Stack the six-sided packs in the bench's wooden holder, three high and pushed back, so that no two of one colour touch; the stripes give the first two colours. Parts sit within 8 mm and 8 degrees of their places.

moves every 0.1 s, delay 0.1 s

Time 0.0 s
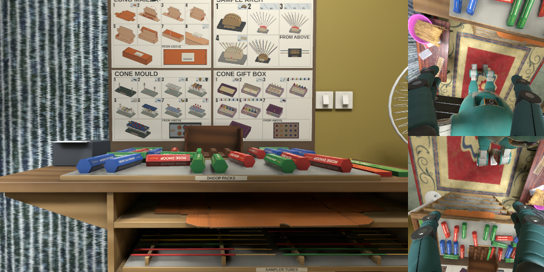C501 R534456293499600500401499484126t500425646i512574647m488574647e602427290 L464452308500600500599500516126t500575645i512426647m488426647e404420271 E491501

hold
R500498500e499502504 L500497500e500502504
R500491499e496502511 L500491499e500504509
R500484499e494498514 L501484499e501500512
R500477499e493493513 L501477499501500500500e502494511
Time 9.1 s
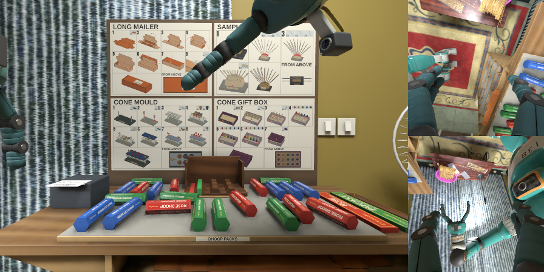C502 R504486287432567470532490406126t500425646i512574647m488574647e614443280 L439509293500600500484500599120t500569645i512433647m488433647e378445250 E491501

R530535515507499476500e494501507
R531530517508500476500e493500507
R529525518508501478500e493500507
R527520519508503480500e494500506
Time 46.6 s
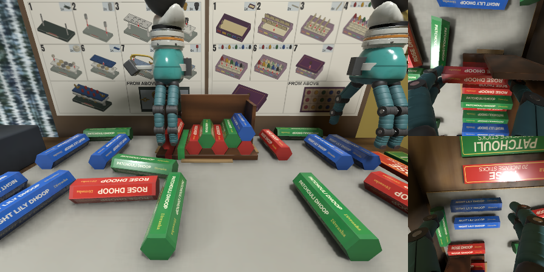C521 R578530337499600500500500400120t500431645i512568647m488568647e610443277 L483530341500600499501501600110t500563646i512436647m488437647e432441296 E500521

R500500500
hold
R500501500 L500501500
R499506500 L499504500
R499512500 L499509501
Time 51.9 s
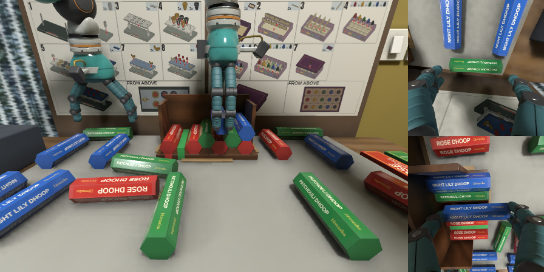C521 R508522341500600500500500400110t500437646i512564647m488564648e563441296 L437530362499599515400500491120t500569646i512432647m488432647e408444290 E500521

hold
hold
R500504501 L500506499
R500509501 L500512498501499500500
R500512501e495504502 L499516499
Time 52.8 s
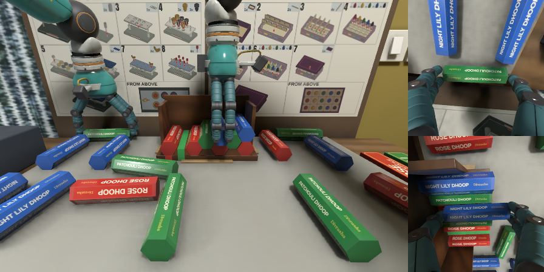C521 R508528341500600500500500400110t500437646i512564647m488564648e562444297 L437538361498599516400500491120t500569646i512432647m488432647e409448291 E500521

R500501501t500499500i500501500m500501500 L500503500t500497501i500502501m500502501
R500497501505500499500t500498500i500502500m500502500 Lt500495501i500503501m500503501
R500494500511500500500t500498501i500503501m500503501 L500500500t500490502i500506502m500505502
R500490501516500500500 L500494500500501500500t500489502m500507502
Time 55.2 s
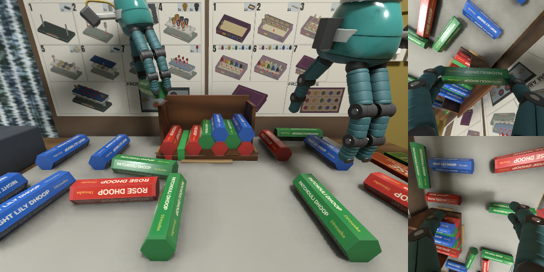C521 R545521313499598518513518403120t500431646i512568647m488568647e601425274 L473507347514599507450501587110t500563646i512436647m488436647e414436289 E500521

R542510470489496498500 L523503491500518500500
R539511472491497498500e532516474 L523508491500518499500
R534512475493498499500e529520475 L520516492500518499500
R526513482495498499500 L517525494500517500500
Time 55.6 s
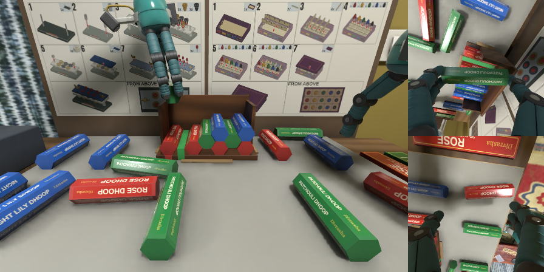C521 R563525300500600504518504402120t500431646i512568647m488568647e617432263 L483510343516599503476500597110t500563646i512436647m488436647e418437291 E500521

R517512488 L513531495500516500500
R509510495 L508531497500513500500
R503507499499500500500 L503527498500509500500
R500504500 L501519500500505500500
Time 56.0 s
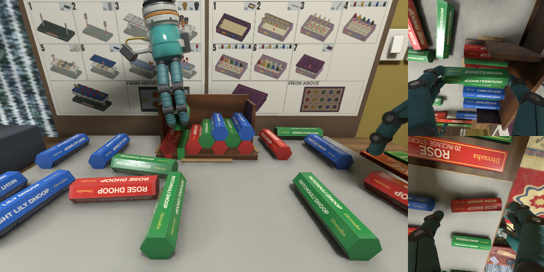C521 R569530296500600500520500402120t500431646i512568647m488568647e623437257 L488522341516599500498501600110t500563646i512436647m488436647e422444295 E500521

L500510500500502500500
L500504500
hold
hold
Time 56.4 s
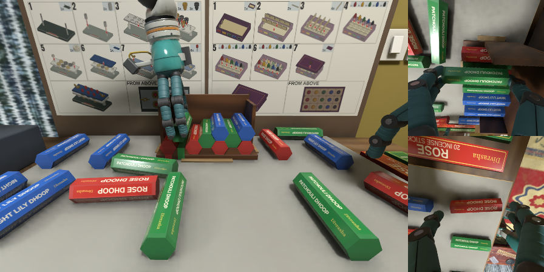C521 R569530296500600500520500402120t500431646i512568647m488568647e623437258 L488526341516599499501500600110t500563646i512436647m488436647e422448296 E500521

hold
R500506500 L500504501
R499512499 L500508501
R499516499 L500511501
R500516500e501511506 L500511501
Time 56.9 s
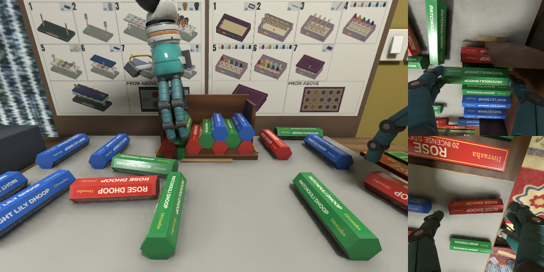C521 R569533295500600500520500402120t500431646i512568647m488568647e623438259 L488528341516599499501501600110t500563646i512436647m488436647e423449296 E500521

R500514500e501510505 L500509501
R500510500t500504500i500497500m500497500 L500506501t500493501i500506501m500506501
R500505500t500511500i500490500m500489500 Lt500498501i500502501m500502501
R500502500i500490499 L500500501501500500500t500501500i500499500m500499500
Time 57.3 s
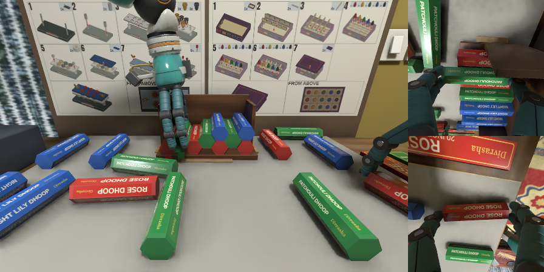C521 R569539296500600500520500402119t500432646i512568647m488567647e622441262 L488532341516599499501501600110t500563646i512436647m488436647e423451297 E500521

Rt500500501i500501500m500501500 L500497500506500500500t500502500i500498500m500498500
Rt500505502i500500501m500499501 L500494500511500500500t500502500i500497500m500497500
R500497499t500510503i500496503m500495503 L500491501515500500500
R499493499t500511502i500493502m500493502 L500490502517500500500i500499500m500499500e493478492
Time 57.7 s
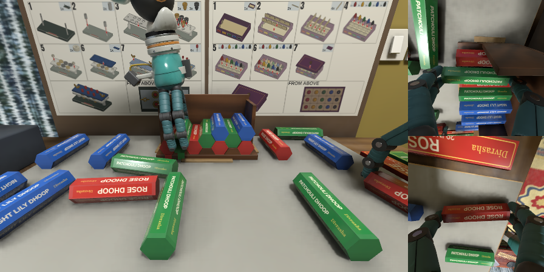C521 R569539296500600500520500402113t500434646i512565647m488565647e622442262 L488531342516598508500492600115t500566646i512434647m488434647e421448296 E500521

R496486502t500511501i500490502m500490502 L500490502518500500500t500502500i500501500e493477491
R492480505500501500500m500489501 L500490502519500499500i500501500e495480492
R484477510 L499491501519500499500
R477476514500502500500i500492501m500491501 L500491501518501500500
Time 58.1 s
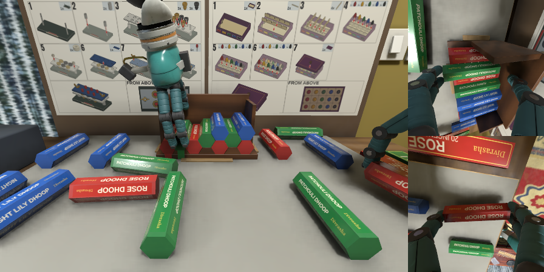C521 R567533296500600500520500402110t500437646i512564648m488563647e622440261 L487526344516593534500465594118t500568646i512433647m488433647e419439292 E500521

R473479516500503500500 L500494502514500500500
R471481518500503500500 L500495502510500500500
R470484519500503500500e474487522 L500494498505500500500
R469486520500503500500 L498492492
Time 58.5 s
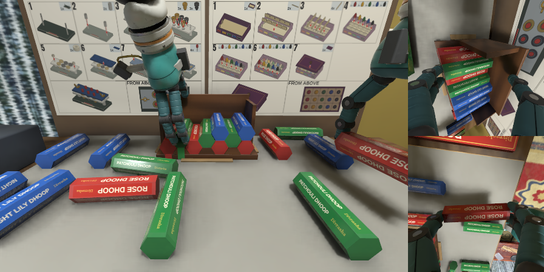C521 R557524303500600500516500401110t500436646i512563647m488563647e615435269 L488523345517583553500446584119t500568646i512433647m488433647e418436291 E500521

R469487520500504500500 L489492484498500501500
R469489520500504500500 L479494478496499501500i500499500e481490488
R469489521501504500500 L469495473493499502500m500499500e474488483
R469490522501504500500 L462498469490499503500t500501500e470487479
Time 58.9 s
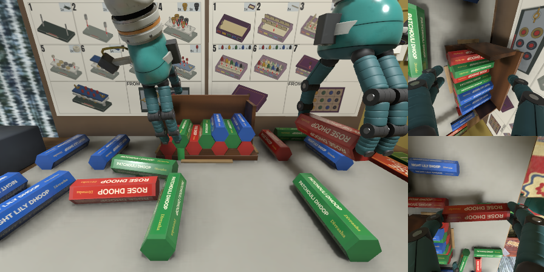C521 R543519312500600499511499401110t500437646i512563647m488563647e602432278 L483520338516584552500447585119t500568646i512433647m488433647e413433287 E500521

R470492523500503501500 L460500469489499503500e470491478
R470494524500503501500 L460502470487499503500e469494477
R470495525501503500500 L459503470486499504500
R471496525501503500500 L459503470486499504500
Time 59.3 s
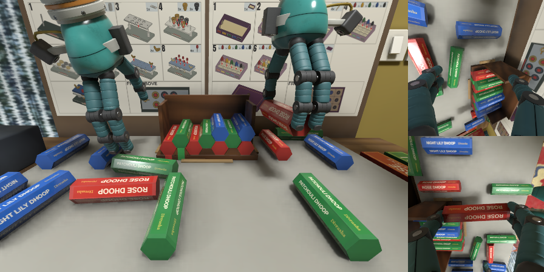C521 R530515322500600499505499400110t500437646i512563647m488563647e589432286 L466520325511592538501461592121t500569646i512432647m488432647e399429278 E500521

R473499526500503500500 L459505470485499504500
R477502527500503500500 L460506471485499504500
R482505526 L459507471486499504500e477504477
R488507522501501500500 L459508472488499504500e477506476
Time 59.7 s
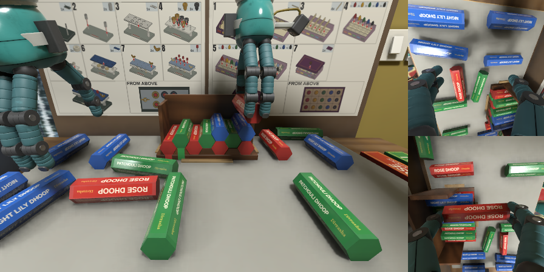C521 R518514333500600499501499400110t500437646i512563647m488563647e576435292 L448522311506598518502482598121t500569646i512432647m488432647e387431268 E500521

R494506515 L461509473490499503500e474516475
R498507509 L464511474491499503500
R500505505 L473510481494500502500
R500504502 L482511488497500501500
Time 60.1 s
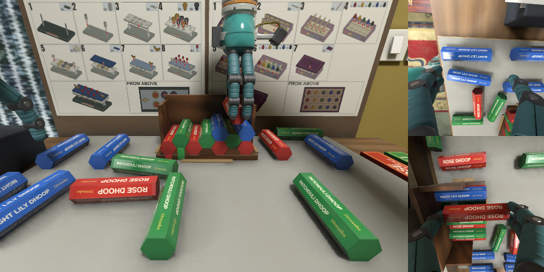C521 R515517340500600500500500400110t500437646i512563647m488563647e570439295 L431526299501600503501497600121t500569646i512432647m488432647e376436256 E500521

L491509494498500501500
L497507498
L500504500
hold
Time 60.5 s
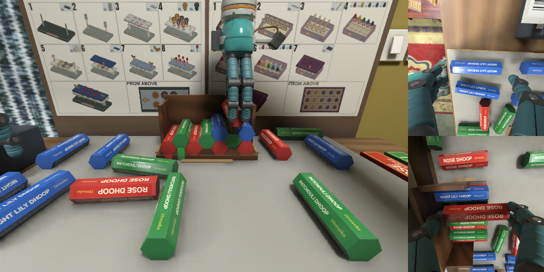C521 R515519341500600500500500400110t500437646i512563647m488563647e569440295 L426530295500600499501501600121t500569646i512432647m488432647e373438254 E500521

hold
R500505500 L499506500
R501510501 L499512500e499508504
R501512501 L500516501e499510506
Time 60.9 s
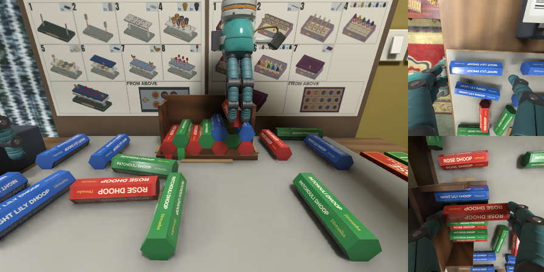C521 R515519341500600500500500400110t500437646i512563647m488563647e569440295 L426531295500600499501501600121t500569646i512432647m488432647e374439254 E500521

R500510501 L500516501e501508507
R500509500 L500513500e502505506
R500506500500501500500t500508501i500495501m500494501 L500509499t500496500i500503500m500503500e502502504
R500504500t500503500i500498500m500498500 L500505500t500489500i500511500m500511500
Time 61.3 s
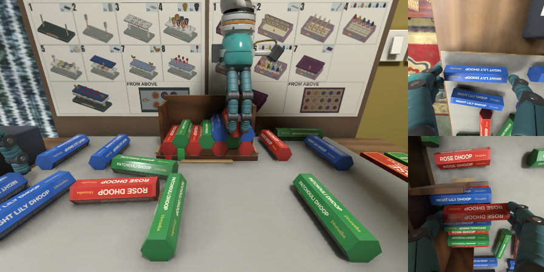C521 R515524341500600500500500400110t500437646i512563647m488563647e569443296 L426538295500600499501501600121t500569646i512432647m488432647e374442257 E500521

R500500501t500499500i500501500m500501500 L500502500t500490500i500508500m500508500
R500496501505500500500t500498500i500502500m500502500 L500501500t500498500i500500501m500500501
R499493500511499500500t500497500i500503500m500503500 Lt500494503i500502502m500501502
R500490501516499500500 L500494500t500490503i500507502m500506502
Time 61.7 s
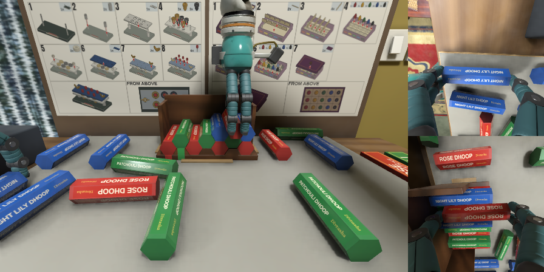C521 R515524342500600503499503400114t500435646i512565647m488565647e569442296 L426539295500600499501501600112t500565645i512436647m488436647e374442258 E500521

R500490503518500500500t500498500i500501500 L502487501i500508502
R500489506519500501500i500499500e504478490 L509476505t500490501i500509501m500509501
R500491508517500500500t500499500i500499500 L518468510t500490501
R500493507512500500500 L526464515t500490501i500509501
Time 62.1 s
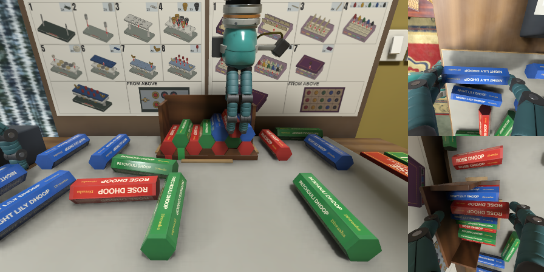C521 R515520344500596528500528404118t500432646i512567647m488567646e572433292 L428534296500600500501500600110t500563647i512436648m488436648e374441257 E500521

R500495505507500500500 L531465518e522481520
R501495499 L535467520
R502493491500500500500 L536469522
R506493479497500500500i500501500 L538472523
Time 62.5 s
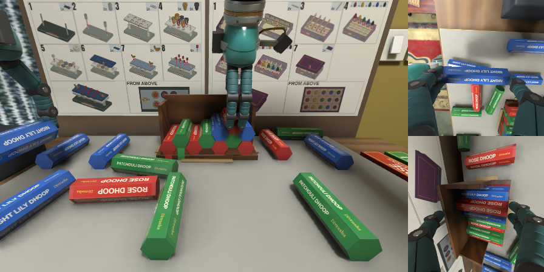C521 R515517345500592540499540408118t500432646i512567647m488567646e572429290 L440518303500600499501501600110t500564646i512437647m488437647e383433264 E500521

R512496468495500500500 L538475524
R518500460492500500500 L539478526501499500500
R522504456489500500500t500499500m500501500e524493488 L540482528
R523507455487500500500e524495488 L541487530
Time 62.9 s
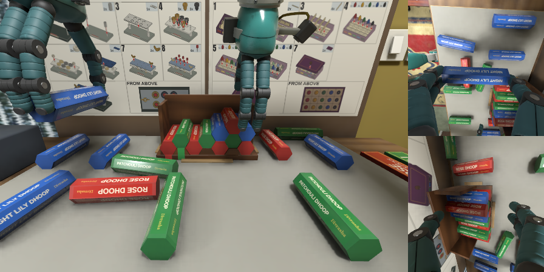C521 R520516333500594533499533406119t500432646i512568647m488567646e580426287 L457507314500600499500501600110t500564646i512437647m488437647e396429275 E500521

R523509455486500500500 L540493532
R523512455486500500500 L537504532
R523513456487500500500 L534513533
R522516459488500500500 L527525531e536519521
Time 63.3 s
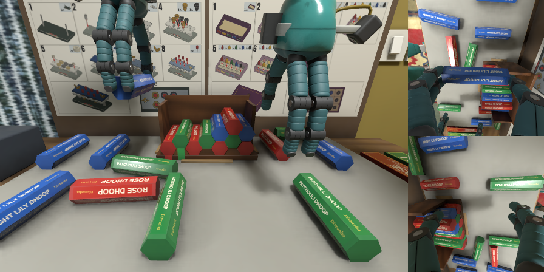C521 R530520313500599515500515401120t500431646i512568647m488568646e591426282 L474505327500600499500501600110t500564646i512437647m488437647e414429286 E500521

R520518463490500499500 L519533528501501500500e529521517
R514518473493500499500 L509533520
R509516483496500500500 L503529513
R503511493e501501501 L500517507
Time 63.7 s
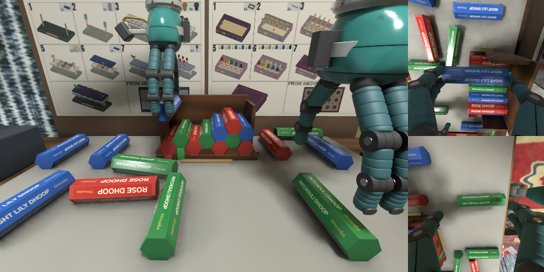C521 R538527297500600501500501400120t500431646i512568647m488568646e598429279 L483517339500600499501501600110t500564646i512437647m488437647e427438294 E500521

R501509497 L500510502
hold
L500501500
hold
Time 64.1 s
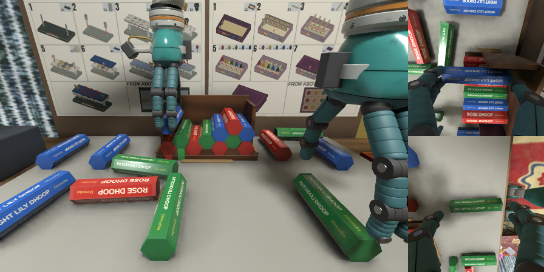C521 R539531294500600500500500400120t500431646i512568647m488568646e598430280 L483522341500600499501501600110t500564646i512437647m488437647e429442295 E500521

hold
R500506500 L499504500
R500512499 L498509500
R500516499 L497512501
R500516500 L497511501
